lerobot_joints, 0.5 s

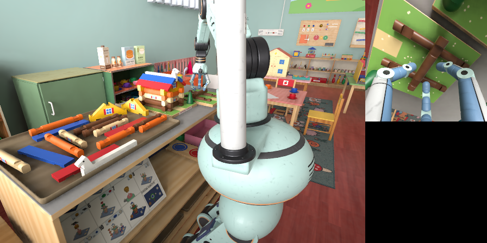R joints 53 52 68 7 57 -55, 368 -505 892, 0 1 -100, 100 -2 0, 48, tips 0 -32 147, 28 16 147, -28 16 147. Torso joints 281. Base. Camera -206 589 1197, 49 -78 -40, -84 -54 1
{"j1.pos": 52.7, "j2.pos": 51.6, "j3.pos": 67.6, "j4.pos": 7.3, "j5.pos": 56.7, "j6.pos": -55.2, "grip.pos": 34, "thumb_x.pos": 0.0, "thumb_y.pos": -31.6, "thumb_z.pos": 146.8, "index_x.pos": 27.7, "index_y.pos": 16.4, "index_z.pos": 146.8, "middle_x.pos": -27.8, "middle_y.pos": 16.2, "middle_z.pos": 146.8, "t1.pos": 281.1, "forward.pos": 0.0, "left.pos": 0.0, "turn_left.pos": 0.0}

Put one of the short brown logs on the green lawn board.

{"j1.pos": 52.3, "j2.pos": 53.6, "j3.pos": 67.0, "j4.pos": 7.5, "j5.pos": 55.3, "j6.pos": -54.6, "grip.pos": 37, "thumb_x.pos": 0.0, "thumb_y.pos": -34.6, "thumb_z.pos": 146.8, "index_x.pos": 29.7, "index_y.pos": 17.3, "index_z.pos": 146.8, "middle_x.pos": -29.8, "middle_y.pos": 17.2, "middle_z.pos": 146.8, "t1.pos": 281.1, "forward.pos": 0.1, "left.pos": 0.1, "turn_left.pos": 0.0}
